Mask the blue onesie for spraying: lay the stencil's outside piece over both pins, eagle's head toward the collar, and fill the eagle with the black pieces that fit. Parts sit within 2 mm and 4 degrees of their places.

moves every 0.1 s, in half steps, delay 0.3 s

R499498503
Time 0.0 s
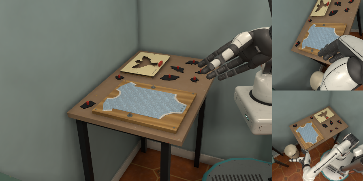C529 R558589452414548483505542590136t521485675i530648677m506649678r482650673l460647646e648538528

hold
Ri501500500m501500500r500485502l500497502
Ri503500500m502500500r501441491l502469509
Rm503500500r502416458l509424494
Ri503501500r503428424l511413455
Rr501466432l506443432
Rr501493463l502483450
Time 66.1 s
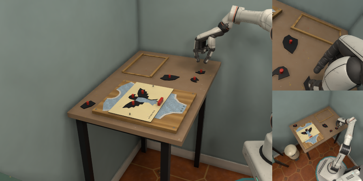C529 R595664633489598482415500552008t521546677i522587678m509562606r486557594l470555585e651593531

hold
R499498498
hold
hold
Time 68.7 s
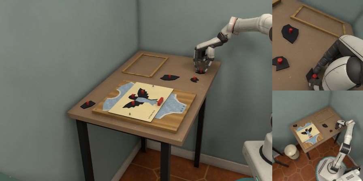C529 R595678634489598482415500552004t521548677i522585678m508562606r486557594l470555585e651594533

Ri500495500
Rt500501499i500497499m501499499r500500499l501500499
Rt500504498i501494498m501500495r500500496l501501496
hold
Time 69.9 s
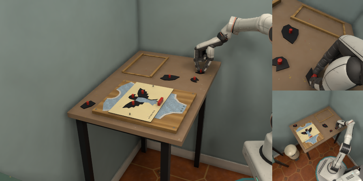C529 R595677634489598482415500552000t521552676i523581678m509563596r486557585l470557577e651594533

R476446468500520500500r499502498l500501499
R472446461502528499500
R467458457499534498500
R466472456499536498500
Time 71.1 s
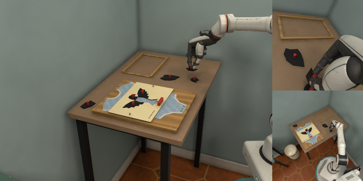C529 R575662610481598492462500592000t521552676i523581678m509563592r486560581l469559574e656586498

R463500455499536498500
R462498453499536498500
R462500453499538498500
R463500455499538498500
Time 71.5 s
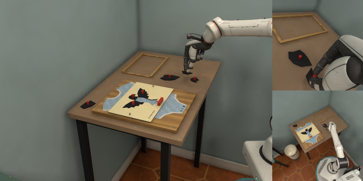C529 R567662600479598498488500599000t521552676i523581678m509563592r486560581l469559574e659586494

R463500455500538500500
R462500453500538500500
R462502453499538498500
R462502453496536498500
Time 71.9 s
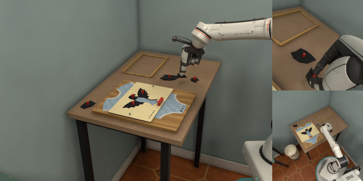C529 R558661590478598505517499599000t521552676i523581678m509563592r486560581l469559574e657586497

R461502452496536498500
R462502453497536499500
R462502453497538499500
R462502453497538499500
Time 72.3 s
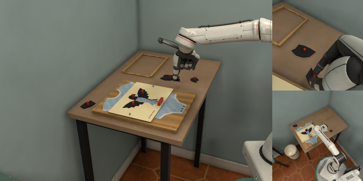C529 R550661580481598511544499590000t521552676i523581678m509563592r486560581l469559574e647587501

R462504453497538499500
R462504453496536501500
R460504455496536501500
R460502455497538499500
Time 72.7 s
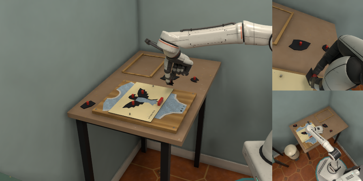C529 R541661570484597517568499573000t521552676i523581678m509563592r486560581l469559574e632590503

R460502455496538498500
R454502446497536499500
R450506440497534499500
R450514440496526501500
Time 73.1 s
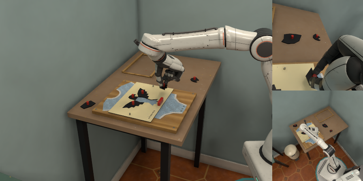C529 R533661560489597520586499551000t521552676i523581678m509563592r486560581l469559574e615597505

R456524448496516501500
R473528467
R489528488
R499518498
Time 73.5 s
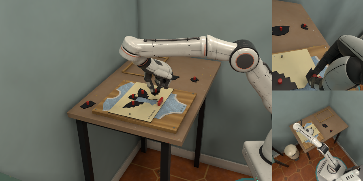C529 R523663548493597522594499533000t521552676i523581678m509563592r486560581l469559574e600607504

R501508502
R503500501
hold
hold
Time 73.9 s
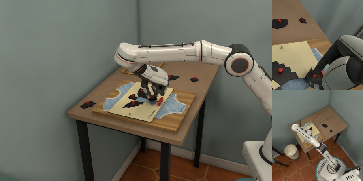C529 R521668546493598521594499533000t521552676i523581678m509563592r486560581l469559574e598609504

hold
hold
R504500502
hold
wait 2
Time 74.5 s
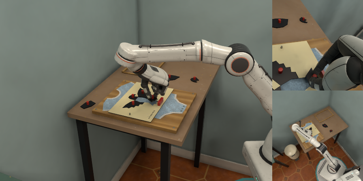C529 R521668546493598520594500533000t521552676i523581678m509563592r486560581l469559574e598608504

R502500496
R502502496
R502504496
R502506499
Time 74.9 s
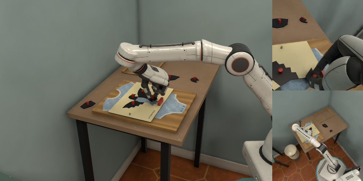C529 R521668546493598520594500533000t521552676i523581678m509563592r486560581l469559574e599608504

R503508501
R503508501
R503506501
R504504499
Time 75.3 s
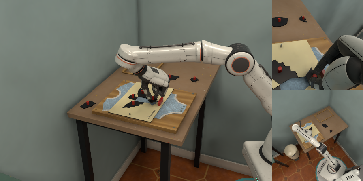C529 R521670545493598520594500533000t521552676i523581678m509563592r486560581l469559574e599608504

R506504501
R506504501
R504504499
R504502499
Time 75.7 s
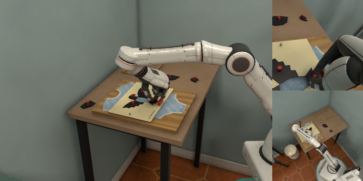C529 R522671545493598520594500533000t521552676i523581678m509563592r486560581l469559574e599608504

R503502501
R500502500
R500502500
R502502499
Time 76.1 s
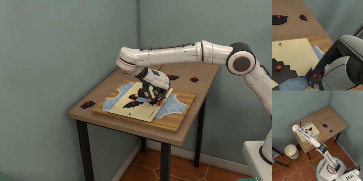C529 R522672546493598520594500533000t521552676i523581678m509563592r486560581l469559574e600607504

hold
hold
Rt500503499i500497499
R503500501t499500500i500499500
